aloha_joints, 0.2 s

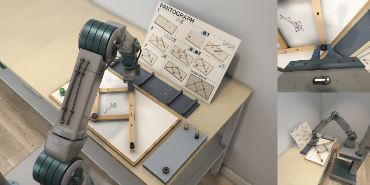R joints -12 40 11 99 -11 41 -101, 558 180 853, 0 0 -100, 77 64 0, 23. Torso joints 497. Camera -96 -452 1853, 49 44 -76, 65 -76 -2
[-0.202, 0.701, 0.196, 1.734, -0.188, 0.724, -1.765, 0.21, 0.497]

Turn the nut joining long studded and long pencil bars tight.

[-0.308, 0.695, 0.050, 1.733, -0.048, 0.712, -1.362, 0.12, 0.496]
